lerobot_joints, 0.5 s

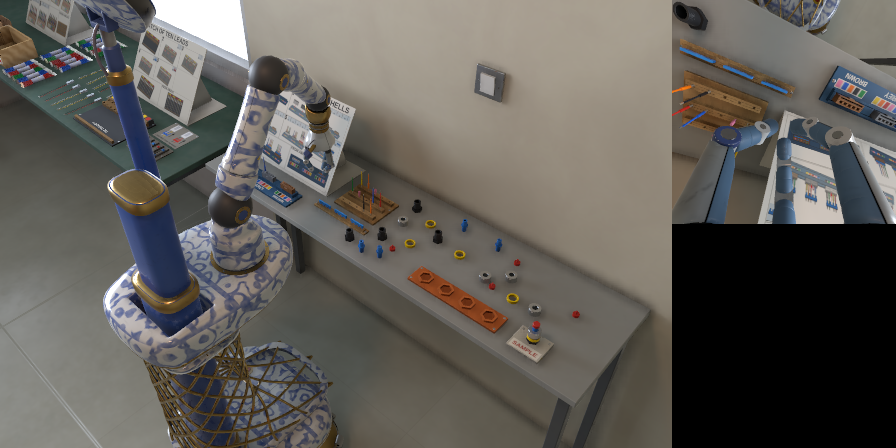R joints 2 26 19 111 -11 46 -59, 473 101 913, -1 0 -100, 13 99 0, 17, tips 0 -16 147, 14 8 146, -14 8 146. Torso joints 515. Base. Camera -624 -1099 2099, 52 55 -66, 70 -72 -4
{"j1.pos": 2.3, "j2.pos": 25.5, "j3.pos": 19.3, "j4.pos": 110.7, "j5.pos": -11.0, "j6.pos": 45.9, "j7.pos": -59.4, "grip.pos": 12, "thumb_x.pos": 0.0, "thumb_y.pos": -16.3, "thumb_z.pos": 146.7, "index_x.pos": 14.2, "index_y.pos": 8.3, "index_z.pos": 146.3, "middle_x.pos": -14.0, "middle_y.pos": 8.2, "middle_z.pos": 146.4, "t1.pos": 515.5, "forward.pos": 0.0, "left.pos": 0.0, "turn_left.pos": 0.0}

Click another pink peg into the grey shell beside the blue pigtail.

{"j1.pos": 10.1, "j2.pos": 35.7, "j3.pos": 16.3, "j4.pos": 92.8, "j5.pos": -11.7, "j6.pos": 53.3, "j7.pos": -69.5, "grip.pos": 12, "thumb_x.pos": 0.0, "thumb_y.pos": -16.2, "thumb_z.pos": 147.1, "index_x.pos": 13.9, "index_y.pos": 7.6, "index_z.pos": 147.1, "middle_x.pos": -14.6, "middle_y.pos": 8.0, "middle_z.pos": 146.3, "t1.pos": 515.5, "forward.pos": 0.0, "left.pos": 0.0, "turn_left.pos": 0.0}
